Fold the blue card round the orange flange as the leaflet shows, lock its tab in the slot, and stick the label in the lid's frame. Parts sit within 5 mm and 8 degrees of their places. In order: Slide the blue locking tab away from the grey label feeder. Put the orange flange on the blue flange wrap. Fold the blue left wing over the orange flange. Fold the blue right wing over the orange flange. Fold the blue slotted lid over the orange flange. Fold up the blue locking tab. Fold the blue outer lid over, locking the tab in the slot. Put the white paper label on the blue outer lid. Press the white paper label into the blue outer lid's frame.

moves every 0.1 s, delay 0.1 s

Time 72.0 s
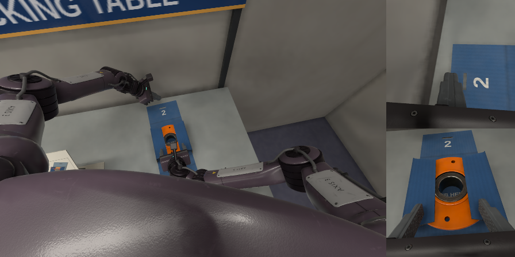C562 R478677324479564574596500527086e567600279 L459674393552581526527514405000e410573313 E512562

L505486486482500495500
L505488485482500495500
L505490484482500495500
L505490482482500495500
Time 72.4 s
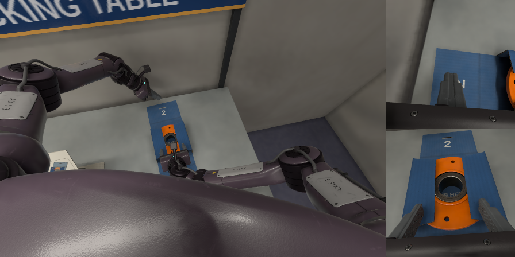C562 R478677324479564574596500527086e567600279 L460667387558581505527487405000e414569317 E512562

L506490481483500495500
L505493481484500494500
L503496484487499493500
L500498486491498493500
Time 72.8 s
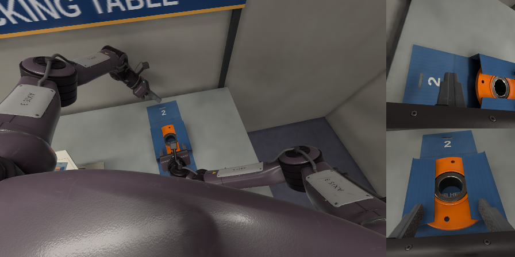C562 R478677324479564574596500527086e567600279 L462663379565575485525460412000e424569321 E512562

L497501488495498494500
L494506490498498495500
L492511491500498496500
L488516491501498497500
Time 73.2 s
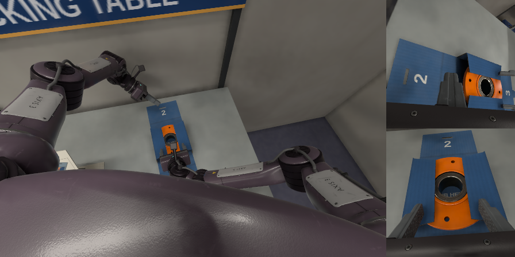C562 R478677324479564574596500527086e567600279 L461664374572567480523450417000e424572320 E512562

L486521491501499498500
L487523490
L490521491
L493516493
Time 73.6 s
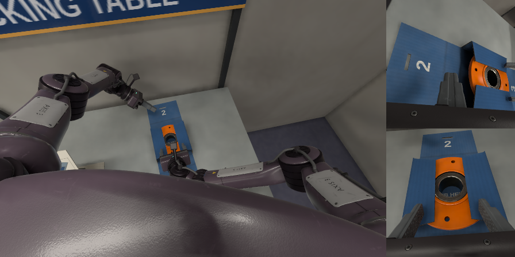C562 R478677324479564574596500527086e567600279 L455672371574564482523450417000e425579317 E512562

L497509493e503506497
L501502490502499501500e489495499
L503496485503499501500e469486496
L505489480505500501500
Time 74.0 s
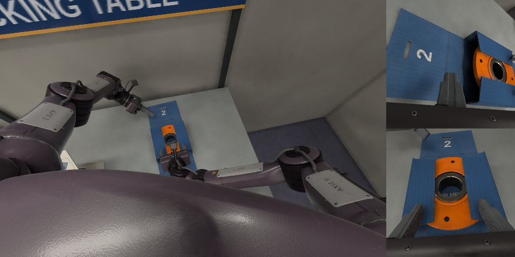C562 R478677324479564574596500527086e567600279 L453677368574565483524451416000e424582315 E512562

L507486477507501502500
L507487475511501504500e444496461
L508491475514501504500
L507496475516500505500
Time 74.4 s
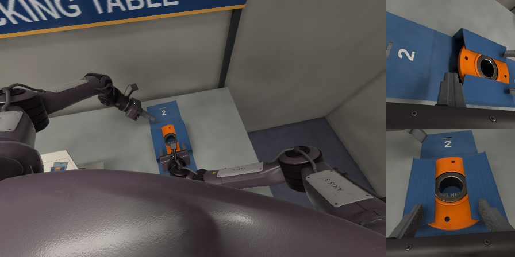C562 R478677324479564574596500527086e567600279 L456672358572569490525461411000e400577303 E512562

L509501474516500505500
L508502477515500504500
L507502481514500503500
L506502483511500502500
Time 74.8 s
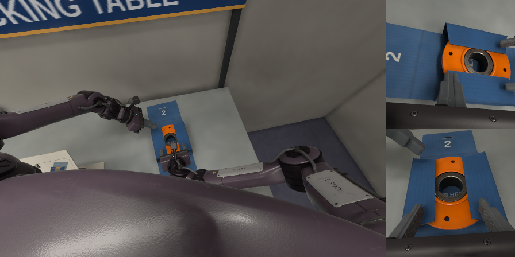C562 R478677324479564574596500527086e567600279 L458672348566574507527486405000e386573289 E512562

L506503484508500502500
L507505485505500501500
L507506487503500500500
L505504492
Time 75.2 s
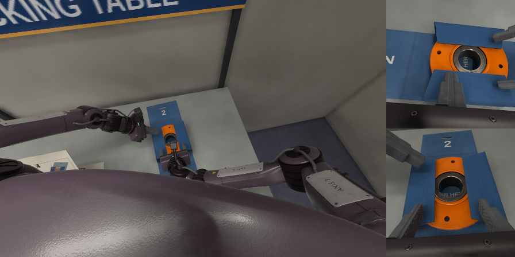C562 R478677324479564574596500527086e567600279 L461673341564575517527499404000e382571283 E512562

hold
hold
L500490500500500501500
L500482505500500503500
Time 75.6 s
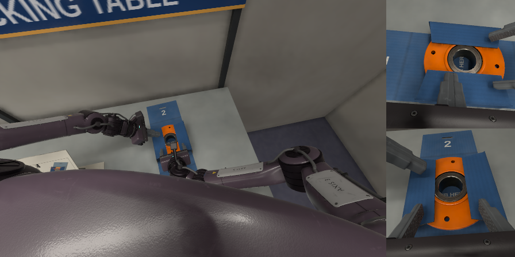C562 R478677324479564574596500527086e567600279 L462674339564574518527500404000e382571283 E512562

L499490520501501508500
L498502535501502514500
L497507543501502517500
L497509544502501517500
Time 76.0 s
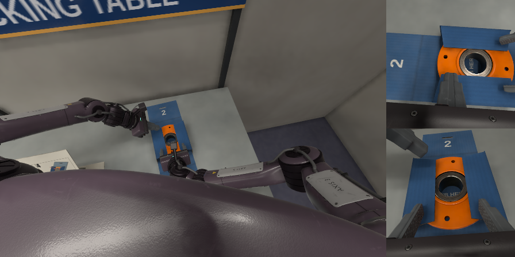C562 R478677324479564574596500527086e567600280 L461669346558580518526503403000e384571287 E512562

L496509542502501517500
L496509542502502518500
L496508543502502518500
L497509543502501518500
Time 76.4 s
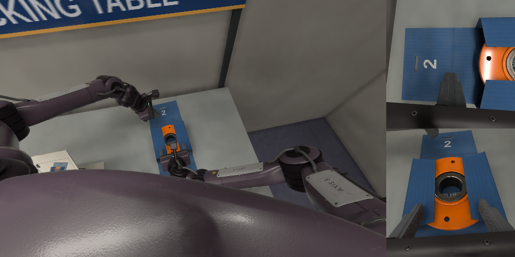C562 R478677324479564574596500527086e567600279 L460674368533592520521513403000e397577300 E512562

L496509543502501518500
L496508542502501517500
L497507539502501516500
L497508533501501515500
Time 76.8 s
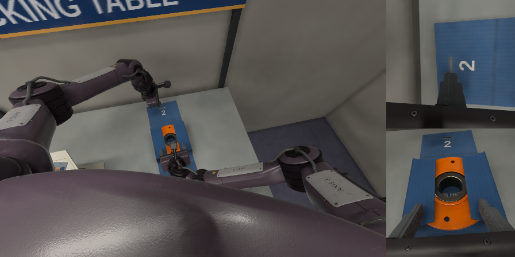C562 R478677324479564574596500527086e567600279 L458677387509597522514520403000e417579314 E512562

L498510523501501511500
L499514512
L499512504501500502500
hold
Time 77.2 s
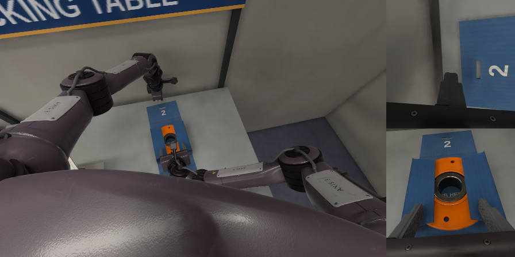C562 R477677324479564574596500527086e567600279 L457682398494597522509523403000e439579320 E512562

L500501499
hold
hold
hold
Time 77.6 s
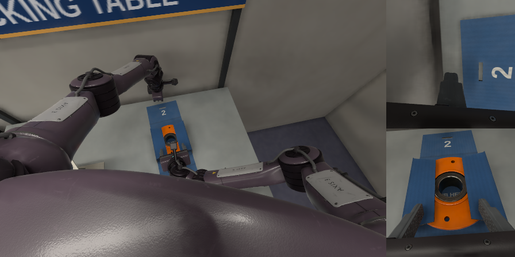C562 R478677324479564574596500527086e567600279 L457683398493597523509524403000e442580320 E512562

hold
hold
L500500498
hold
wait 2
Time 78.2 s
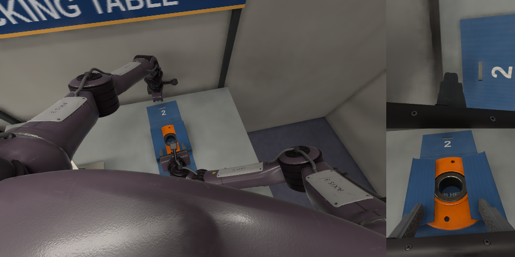C562 R478677324479564574596500527086e567600279 L456683398493597523509524403000e442580320 E512562

hold
Le504495503
hold
Le504493504
hold
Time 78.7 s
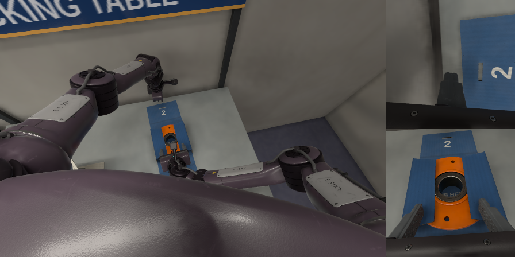C562 R478676324479564574596500527086e567600279 L457683398493597523509524403000e442578321 E512562

L500500499e503493503
Le503493503
hold
L500504499e507498501
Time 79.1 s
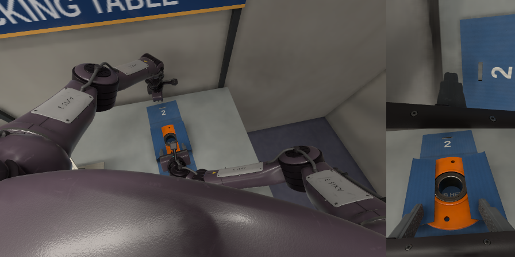C562 R478676324479564574596500527086e567600279 L456683398493597523509524403000e443575322 E512562

L500513499e520508496
L502517499
L503515497
L502509496501501500500
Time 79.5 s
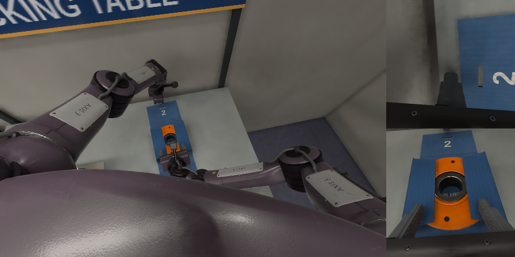C562 R478677324479564574596500527086e567600279 L457688398493597523509523403000e450579320 E512562

L501504494
L501503493500500499500
L502501492499500498500
L502499493499501496500
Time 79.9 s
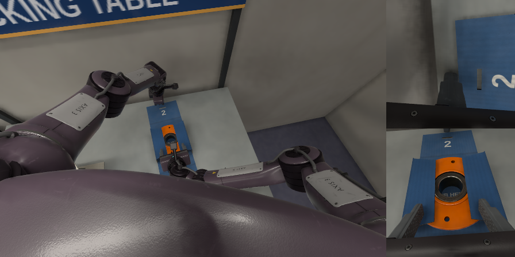C562 R478677324479564574596500527086e567600279 L457689398494597525509525404000e449579320 E512562

L501497495500502492500
L501494496501503488500
L501492496501502484500
L501491495501500482500
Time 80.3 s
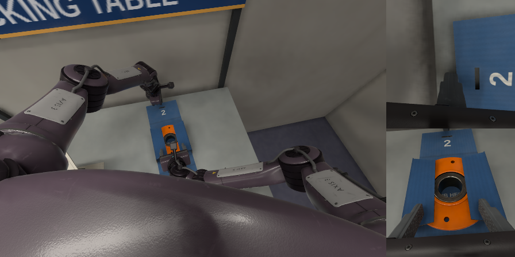C562 R478676324479564574596500527086e567600279 L457687397509596526510525404000e436575321 E512562

L501491495502499482500
L501489494502498482500
L502487494501497482500
L502486493501498483500
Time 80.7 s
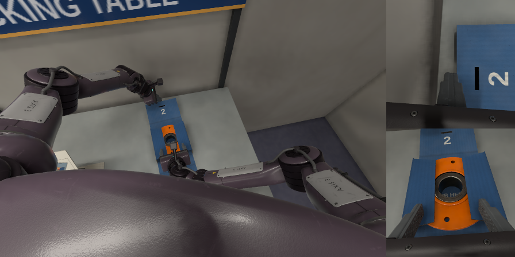C562 R478677324479564574596500527086e567600279 L457683396534589529520524405000e421574318 E512562

L503484491500499484500
L503482489497499487500
L504480487492500492500
L505480485487500495500
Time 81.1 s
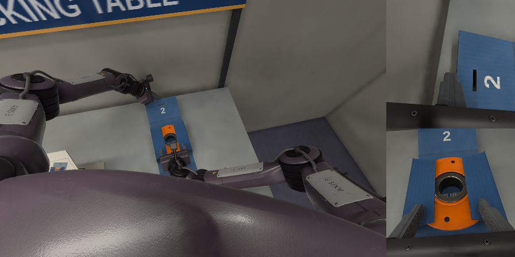C562 R478677324479564574596500527086e567600279 L458676394552581529527517405000e411573313 E512562

L505482483484500496500
L506485482482501495500
L506489481481501495500
L507490479481501495500
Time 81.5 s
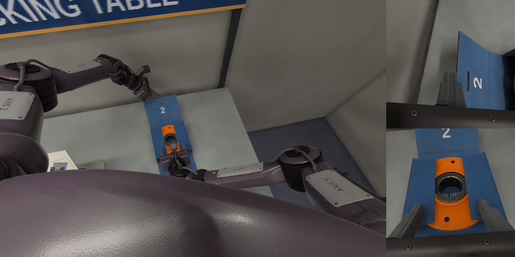C562 R478677324479564574596500527086e567600279 L460668389557581510527492404000e412569316 E512562

L507491477481500495500
L506492477482500494500
L505494479483500493500
L504496482486499493500
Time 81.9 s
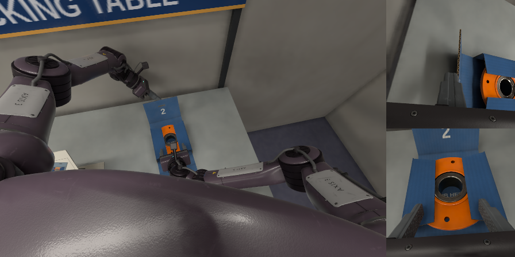C562 R478677324479564574596500527086e567600279 L461664380564576488525464410000e420568320 E512562

L501498485490498493500
L498501487494498494500
L495505489498498495500
L491511490500498496500
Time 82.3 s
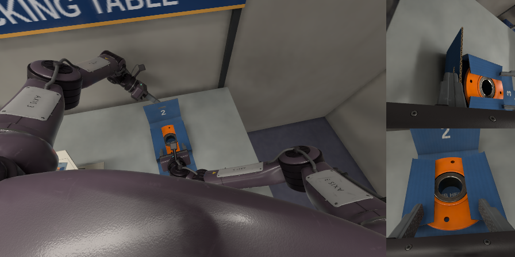C562 R478677324479564574596500527086e567600279 L461663375571567481524451416000e423571320 E512562

L487517490501499497500
L486521489501499498500
L487523489
L489521490
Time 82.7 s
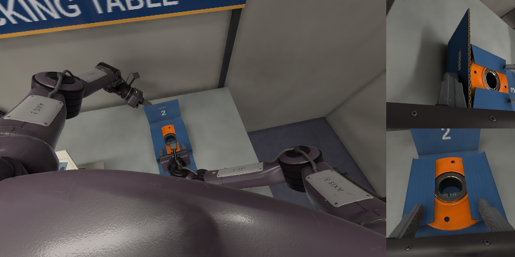C562 R478677324479564574596500527086e567600279 L455671371575564483523450416000e422576317 E512562

L493517492
L496511492
L500503488501500501500
L503497483503500502500
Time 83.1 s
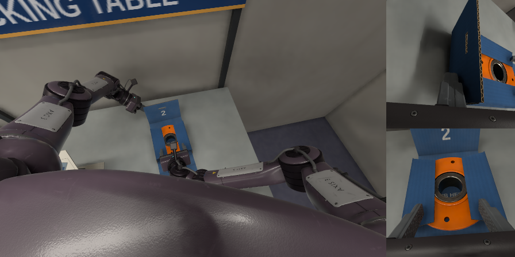C562 R478677324479564574596500527086e567600279 L452677369575564483523450416000e424582315 E512562

L505491479505500502500
R501502499 L507487475507501502500
L507488472511501504500
L508491471514501505500
